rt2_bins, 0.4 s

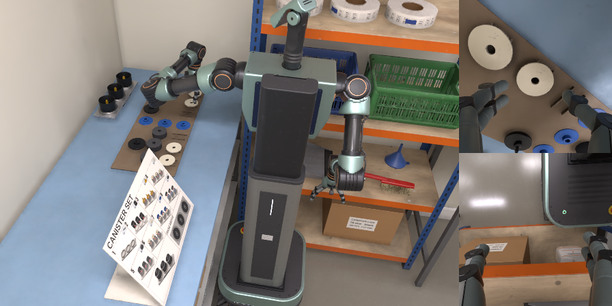R 149 -259 580, 1 0 -100, 0 100 0, 126, tips 0 -75 146, 12 74 147, -12 74 147. L 381 452 913, -7 10 -99, -81 -59 -1, 75, tips 0 47 145, 12 -45 147, -12 -46 147. Base. Camera -1305 20 2070, 75 10 -66, 17 -99 3

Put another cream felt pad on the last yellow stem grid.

0 128 128 128 128 128 128 0 128 128 128 128 128 128 128 128 128 128 127 115 126 129 128 119 128 123 128 128 131 128 128 131 128 128 128 128
